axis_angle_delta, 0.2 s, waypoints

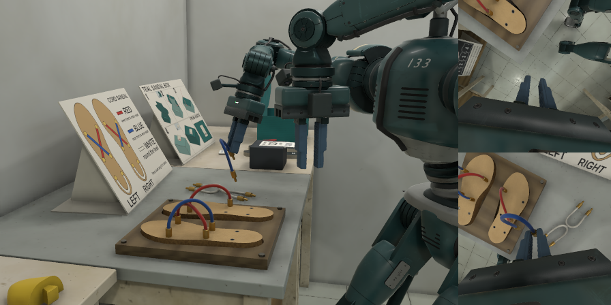R 433 -193 148, 32 5 -95, 16 -99 1, 11. L 416 181 200, -1 1 -100, -99 11 1, 18. Base. Camera 757 845 375, -28 -93 -21, -96 29 0

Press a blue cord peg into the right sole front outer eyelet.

right position: 2.5 1.3 0.0; rotation: 0.20 -0.57 0.80 16.6; gripper: 0.0
left position: 0.0 0.0 0.0; rotation: -0.46 -0.02 0.89 0.3
base: 0.0 0.0 0.0
